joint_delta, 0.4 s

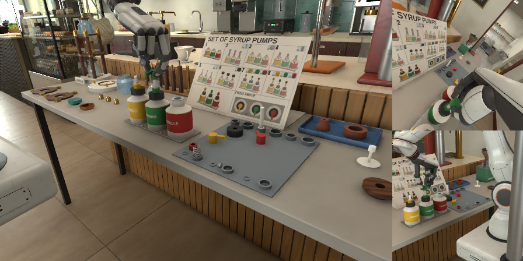R joints -15 15 104 -63 86 90, 581 1 189, -1 0 -100, 9 -100 0, 17, tips 21 46 176, 34 85 178, 9 84 178, -15 61 79, -31 59 72. Torso joints 478. Base. Camera 19 -576 338, 73 55 -41, 59 -81 -4

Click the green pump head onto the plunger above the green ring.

R501502506503487502485t500513496i499495498m500492497r500500499l501500500 B500500500
